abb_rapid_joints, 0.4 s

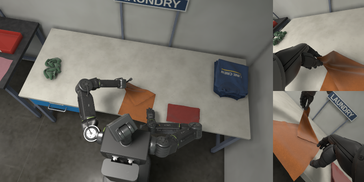R joints 58 51 -109 139 -15 -80 96, 383 -102 889, 34 7 -94, 92 20 34, 50, tips 13 8 105, 18 70 105, 3 71 105, -11 71 102, -24 72 92. L joints 102 30 -124 97 66 -62 132, 578 134 938, 6 -32 -94, -65 -73 21, 0, tips 12 -36 105, 23 -42 106, 3 -38 104, -10 -38 102, -23 -40 92. Torso joints 755. Base. Camera -220 -85 2467, 45 6 -89, 18 -98 2
T_ROB_R: MoveAbsJ [58.1,50.5,-108.7,139.5,-15.1,-80.1,95.6], vmax, fine, tool0;
T_ROB_R: g_MoveTo 49.5;
T_ROB_R: Set_thumb [12.9,8.3,104.6];
T_ROB_R: Set_index [17.8,70.3,105.3];
T_ROB_R: Set_middle [3.3,70.6,105.2];
T_ROB_R: Set_ring [-10.6,70.9,102.2];
T_ROB_R: Set_little [-23.7,72.3,92.1];
T_ROB_L: MoveAbsJ [102.2,30.0,-123.9,97.3,65.6,-62.5,132.3], vmax, fine, tool0;
T_ROB_L: g_MoveTo 0.0;
T_ROB_L: Set_thumb [12.1,-36.4,105.3];
T_ROB_L: Set_index [23.1,-42.0,105.5];
T_ROB_L: Set_middle [3.1,-37.8,104.3];
T_ROB_L: Set_ring [-10.2,-38.0,102.0];
T_ROB_L: Set_little [-23.2,-39.8,91.8];
Set_torso [755.3];
Set_base [0.0,0.0,0.0];

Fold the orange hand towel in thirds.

T_ROB_R: MoveAbsJ [58.1,50.6,-108.7,139.4,-15.1,-80.0,95.6], vmax, fine, tool0;
T_ROB_R: g_MoveTo 50.0;
T_ROB_R: Set_thumb [13.0,8.0,104.6];
T_ROB_R: Set_index [17.7,69.7,105.3];
T_ROB_R: Set_middle [3.4,70.0,105.3];
T_ROB_R: Set_ring [-10.6,70.2,102.2];
T_ROB_R: Set_little [-23.6,72.2,92.1];
T_ROB_L: MoveAbsJ [101.1,25.7,-122.1,95.5,66.3,-64.4,134.3], vmax, fine, tool0;
T_ROB_L: Set_thumb [15.2,-57.2,96.1];
T_ROB_L: Set_index [16.9,-30.8,100.9];
T_ROB_L: Set_middle [3.7,-34.8,102.8];
T_ROB_L: Set_ring [-10.2,-38.2,101.7];
T_ROB_L: Set_little [-23.5,-40.4,91.7];
Set_base [1.1,25.4,-0.1];
